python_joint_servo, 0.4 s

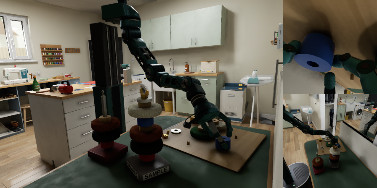R joints 38 42 46 -18 -41 -112, 614 -376 42, 53 4 -85, -8 100 0, 44, tips 0 -55 153, 8 4 151, -24 14 152. Torso joints 739. Base. Camera 585 -1089 352, -38 91 -18, 92 38 -5
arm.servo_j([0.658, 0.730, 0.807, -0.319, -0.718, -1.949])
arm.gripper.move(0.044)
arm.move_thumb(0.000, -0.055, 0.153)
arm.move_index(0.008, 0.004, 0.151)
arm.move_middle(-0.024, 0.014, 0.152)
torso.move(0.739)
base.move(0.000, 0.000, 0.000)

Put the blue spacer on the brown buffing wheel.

arm.servo_j([0.701, 0.670, 1.198, -0.212, -1.035, -2.106])
arm.gripper.move(0.030)
arm.move_thumb(0.000, -0.041, 0.153)
arm.move_index(-0.001, -0.001, 0.146)
arm.move_middle(-0.024, 0.014, 0.153)
